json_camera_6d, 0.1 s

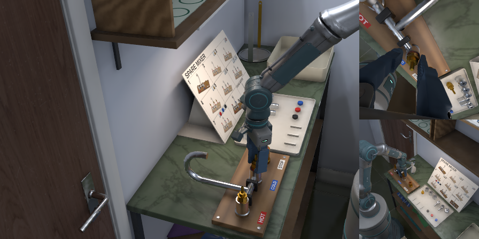R 229 125 1297, 6 80 60, -28 -57 78, 38. Base. Camera 924, -8 -83 -55
{"arm": {"position": [0.229, 0.125, 1.297], "rotation": [-0.958, 0.215, -0.187, -0.279, -0.567, 0.775], "gripper": 0.038}, "base": [0.000, 0.000, 0.000]}

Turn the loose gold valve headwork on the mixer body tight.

{"arm": {"position": [0.226, 0.125, 1.297], "rotation": [-0.904, 0.294, -0.312, -0.425, -0.527, 0.736], "gripper": 0.038}, "base": [0.000, 0.000, 0.000]}
